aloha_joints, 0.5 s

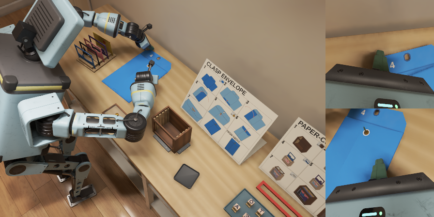R joints 106 35 -88 92 -110 44 11, 629 -70 20, 42 50 -76, 77 -64 1, 0. L joints 122 15 -112 55 -100 47 38, 767 143 23, 55 -4 -84, -18 -98 -7, 0. Torso joints 355. Base. Camera 116 -1036 1234, 31 50 -81, 85 -53 -1
[2.123, 0.257, -1.954, 0.953, -1.752, 0.819, 0.670, 0.00, 1.851, 0.602, -1.531, 1.607, -1.923, 0.771, 0.200, 0.00, 0.355, 0.000, 0.000, 0.000]

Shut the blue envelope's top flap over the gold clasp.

[2.137, 0.264, -1.947, 0.967, -1.742, 0.835, 0.663, 0.00, 1.842, 0.590, -1.540, 1.586, -1.923, 0.775, 0.198, 0.00, 0.354, 0.000, 0.000, 0.000]
